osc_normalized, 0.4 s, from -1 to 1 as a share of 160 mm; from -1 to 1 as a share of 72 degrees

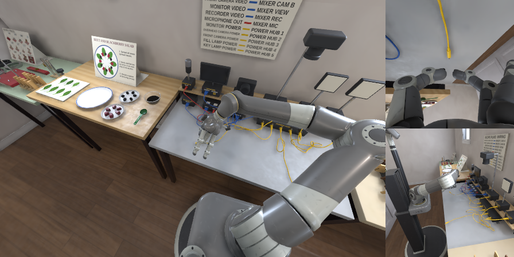R 439 258 74, -17 45 -88, -98 -20 9, 12, tips 0 -19 158, 30 124 157, 0 16 160, -30 125 156. Base. Head 16 52. Camera 13 177 701, 59 17 -79, 28 -96 0

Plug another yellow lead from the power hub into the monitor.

[0.000, -0.004, -0.028, 0.000, 0.000, 0.000, 0.84, 0.000, 0.000, 0.000, 0.000, 0.000, 0.000, 0.000, 0.000, 0.000, 0.000, 0.000, 0.000, 0.000, 0.000, 0.000, 0.000, 0.000]
